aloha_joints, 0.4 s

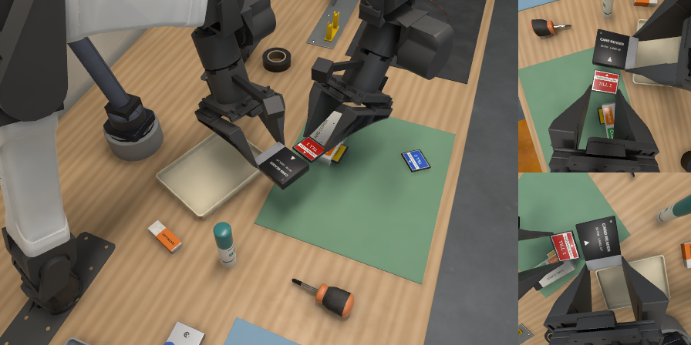R joints 70 19 92 69 110 -83, 273 -6 900, 32 -13 -94, -45 -89 -3, 54. L joints 23 19 96 62 58 86, 340 42 910, -17 -50 -85, -89 45 -9, 42. Camera 453 -402 1417, -27 54 -80, 92 40 -3
[0.406, 0.332, 1.674, 1.089, 1.019, 1.497, 0.56, 1.221, 0.339, 1.611, 1.205, 1.921, -1.449, 0.72]

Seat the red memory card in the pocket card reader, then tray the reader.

[0.435, 0.332, 1.674, 1.082, 1.022, 1.522, 0.42, 1.221, 0.339, 1.612, 1.206, 1.921, -1.442, 0.59]
